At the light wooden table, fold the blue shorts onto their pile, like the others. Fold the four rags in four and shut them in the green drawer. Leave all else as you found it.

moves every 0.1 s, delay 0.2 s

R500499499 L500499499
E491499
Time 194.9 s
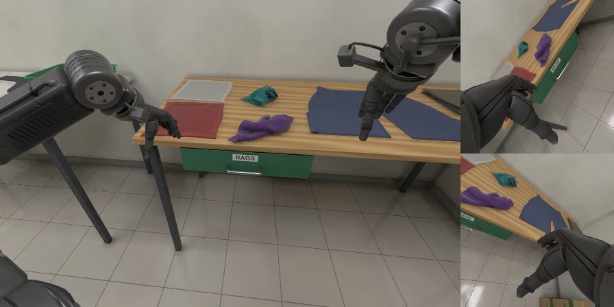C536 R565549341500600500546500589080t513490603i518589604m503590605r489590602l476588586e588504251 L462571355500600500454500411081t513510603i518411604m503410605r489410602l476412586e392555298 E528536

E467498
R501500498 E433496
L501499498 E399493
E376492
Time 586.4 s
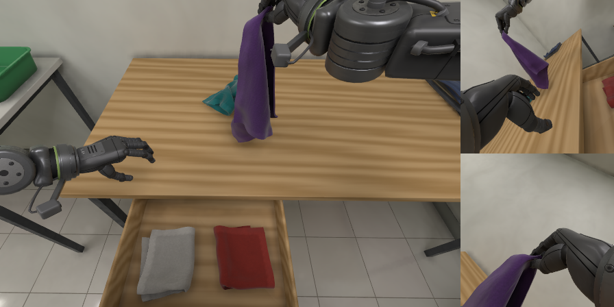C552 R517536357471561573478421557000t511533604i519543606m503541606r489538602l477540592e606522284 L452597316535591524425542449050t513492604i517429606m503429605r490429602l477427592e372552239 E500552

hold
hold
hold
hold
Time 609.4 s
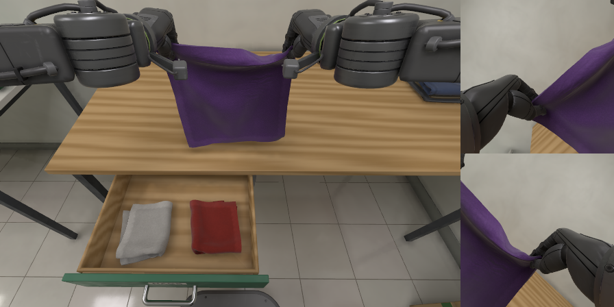C552 R530552355490581557487442580000t510533604i519542606m502541606r489538602l477540592e606520283 L473551355501581558485558420000t513469605i518456606m503461605r489462602l476460592e394528289 E500552

hold
hold
hold
hold
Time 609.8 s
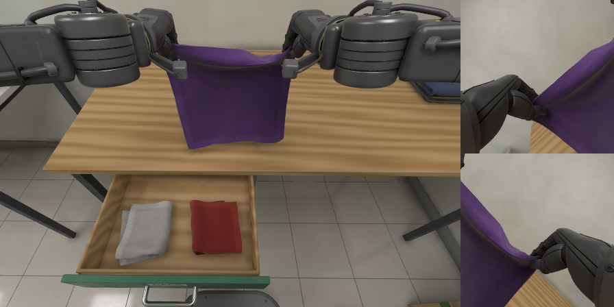C552 R531552354491582557486443581000t510533604i519542605m502541606r489538602l477540592e609520280 L473552354502582558485557419000t513469605i518456606m503461605r489462602l476460592e396528287 E500552

hold
hold
hold
hold
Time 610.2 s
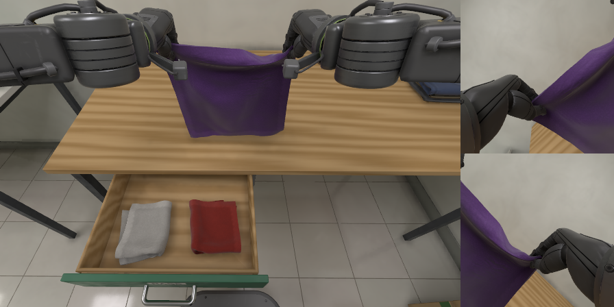C552 R531552354490582557486442581000t510533604i519542605m502541606r489538602l477540592e608520281 L473552354502582558485557419000t513469605i518456606m503461605r489462602l476460592e396528287 E500552

L500499498
hold
hold
R500502499499498502500 L500500499
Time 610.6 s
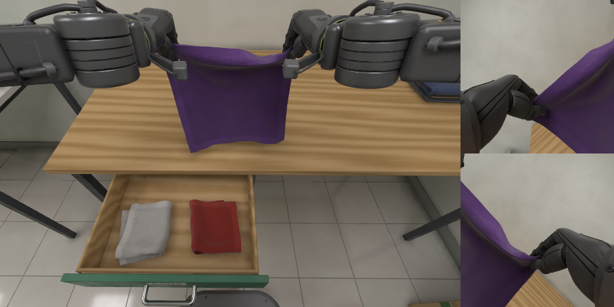C552 R531552354490582557486442581000t510533604i519542605m502541606r489538602l477540592e608520281 L473551354502582558485557419000t513469605i518456606m503461605r489462602l476460592e396528287 E500552

R501504498497496505500 L500501498
R502507497496495508500 L500502497499501499500
R502509497495493510500 L500503496
R502512497494492512500 L499504496498501498500
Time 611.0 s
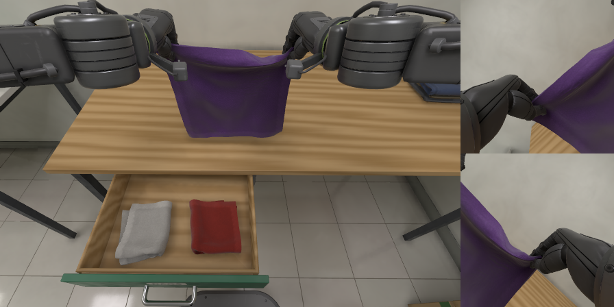C552 R531553354485583554486444582000t510533604i519542606m502541606r489538602l477540592e610522280 L473552354502582558485557419000t513469605i518456606m503461605r489462602l476460592e396528287 E500552

R502512497494491513500 L499505496
R503513496494491514500 L499505496498501498500
R503514496493490514500 L499505495
R503515496493490514500 L499504495499501498500
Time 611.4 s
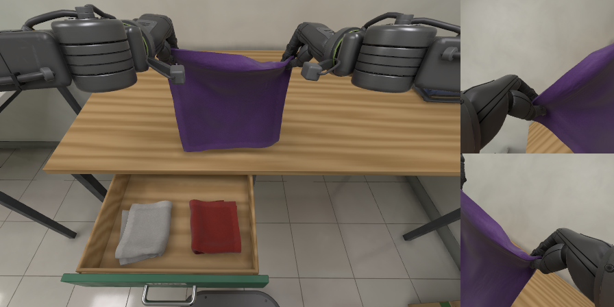C552 R531558353467582546486448584000t510533604i519542606m502541607r489538602l477540592e615529277 L473554353504583556485556418000t513469605i518456606m503461605r489462602l476460592e394529286 E500552

R502515497493490514500 L499504495499501499500
R502514497493490514500 L499505496498501498500
R502514497493491514500 L499505496
R502513497494491513500 L499505496498501498500
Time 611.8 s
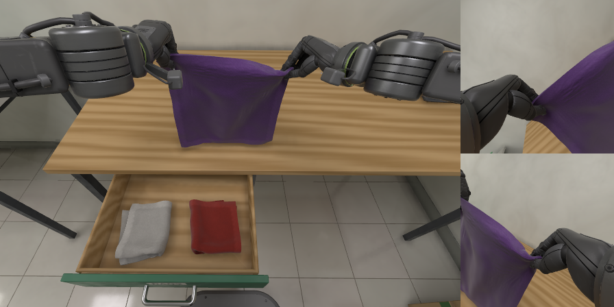C552 R531563352448579534484453587000t510533604i519542606m502541607r489538602l477540592e619535273 L473556352506584554485555418000t513469605i518456606m503461605r489462602l476460592e393530286 E500552

R502512498494492512500 L499504496
R502510498495493510500 L499503497499501499500
R501508498496494508500 L499502497
R501505498
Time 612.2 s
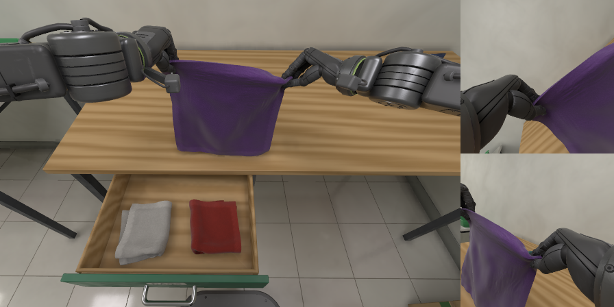C552 R531567351434572522482457588000t510534604i519542606m502541607r489538602l477540592e620538272 L473558351509585553485553417000t513469605i518456606m503461605r489462602l476460592e392532285 E500552

R500502498499498502500
hold
hold
R500500499
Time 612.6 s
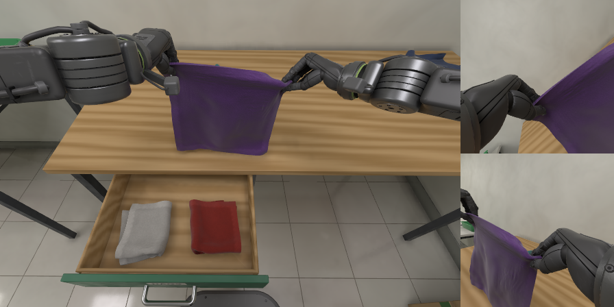C552 R531568350431570518481458589000t510534604i519542606m502541607r489538602l477540592e621538272 L473558350509585552485553417000t513469605i518456606m503461605r489462602l476460592e392532285 E500552

hold
hold
hold
hold
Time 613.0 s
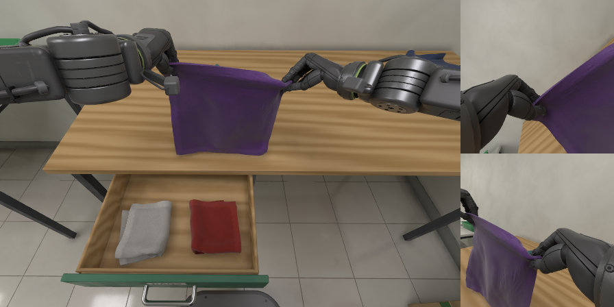C552 R531569351431570518481458589000t510534604i519542606m502541607r489538602l477540592e621538272 L473558350509585552485553417000t513469605i518456606m503461605r489462602l476460592e392532285 E500552

hold
hold
hold
hold
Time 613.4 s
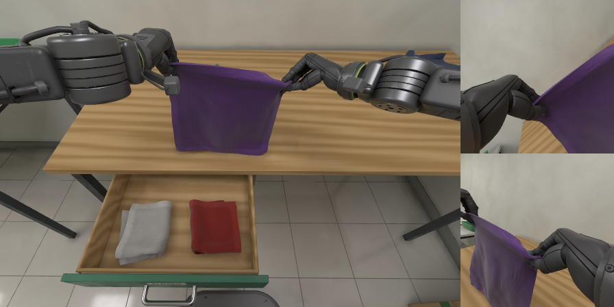C552 R531569351431570518481458589000t510534604i519542606m502541607r489538602l477540592e621538272 L473558350509585552485553417000t513469605i518456606m503461605r489462602l476460592e392532285 E500552

hold
hold
hold
hold
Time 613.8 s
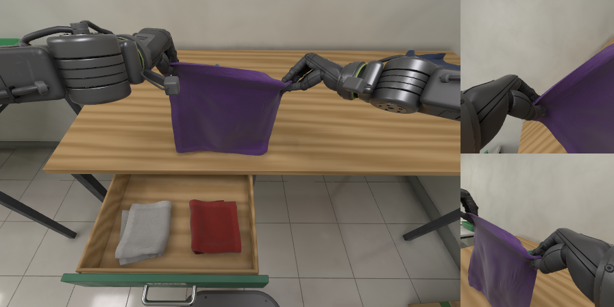C552 R531569351431570518481458589000t510534604i519543606m502541607r489538602l477540592e621538272 L473558350509585552485553417000t513469605i518456606m503461605r489462602l476460592e392532285 E500552

hold
hold
hold
hold
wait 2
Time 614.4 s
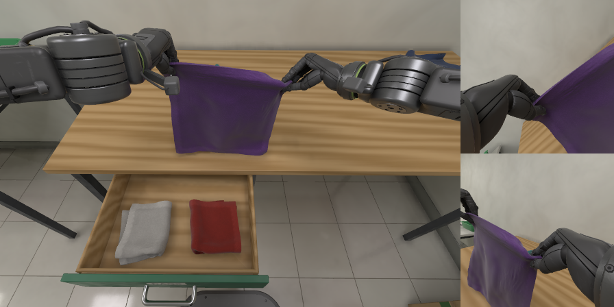C552 R531569351431570518481458589000t510534604i519543606m502541607r489538602l477540592e621538272 L473558350509585552485553417000t513469605i518456606m503461605r489462602l476460592e392532285 E500552

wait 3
R499502502499500500500 L499503503499500500500
R498505507499500499500 L498506507498500500500
R497509511498500498500 L497510512496500500500
R496510514497500497500 L496511514496500501500
